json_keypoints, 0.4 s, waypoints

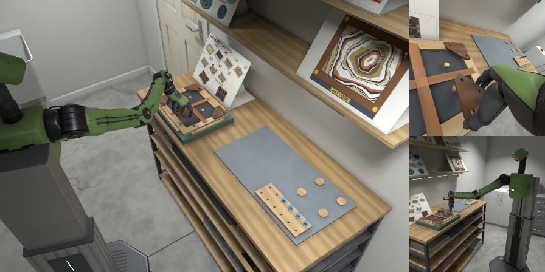R 470 -594 118, 4 11 -99, -57 -81 -11, 79, tips 15 1 124, 24 94 125, 6 94 125, -11 43 55. Base. Camera -939 -470 1294, 71 -12 -70, -22 -97 -6
{"arm": {"points": [464.6, -606.3, 237.4, 497.9, -553.5, 123.7, 441.9, -633.8, 112.7], "thumb": [14.8, 0.8, 124.2], "index": [23.6, 94.2, 125.1], "middle": [5.9, 94.4, 125.4], "ring": [-10.7, 43.2, 55.4]}, "base": [0.0, 0.0, 0.000]}

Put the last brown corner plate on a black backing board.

{"arm": {"points": [434.5, -602.3, 236.0, 474.1, -568.5, 120.0, 404.8, -616.2, 113.1], "thumb": [14.6, 13.7, 124.2], "index": [23.8, 88.0, 126.2], "middle": [5.5, 87.8, 125.3], "ring": [-10.8, 43.2, 55.3]}}
